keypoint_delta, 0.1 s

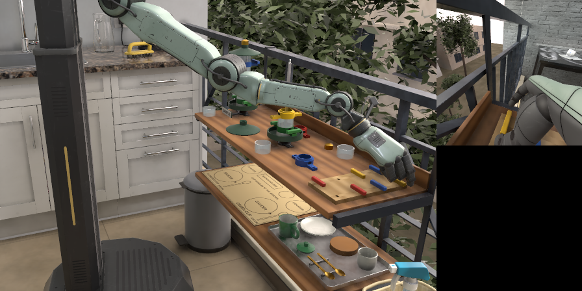R 513 532 1169, 45 87 20, 41 0 -91, 44, tips 19 13 149, 20 99 150, 8 53 89, -13 48 80. Base. Camera 570, 0 36 93, 100 -1 0

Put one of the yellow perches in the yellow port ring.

R500506500502500496498500504t500500500i500500500m500500499r500500500 B500500500
